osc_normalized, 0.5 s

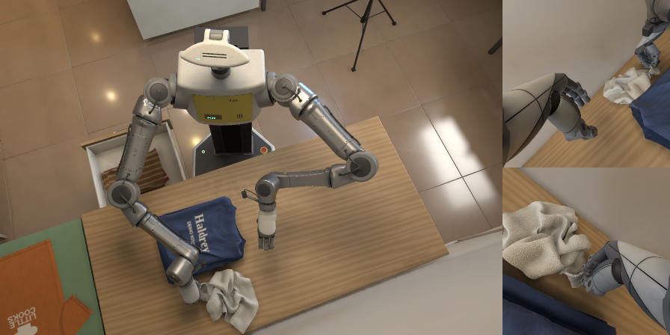R 767 -140 853, -20 -6 -98, 95 25 -21, 0, tips 19 51 131, 25 62 135, 6 53 132, -11 56 132. L 587 139 1001, 26 0 -97, -97 0 -26, 53, tips 13 -16 134, 25 -86 135, 6 -85 136, -11 -86 131. Base. Camera 804 83 2459, -33 1 -94, 3 100 0

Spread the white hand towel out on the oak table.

[0.076, 0.102, 0.288, 0.043, -0.119, -0.001, 1.00, 0.000, 0.000, 0.000, 0.000, 0.000, 0.000, 0.000, 0.000, 0.000, 0.000, 0.000, 0.000, 0.000, 0.000, 0.000, 0.000, 0.000, 0.000, -0.03, 0.000, 0.000, 0.000, 0.000, 0.000, 0.000, 0.000, 0.000, 0.000, 0.000, 0.000, 0.000, 0.000, 0.000, 0.000]
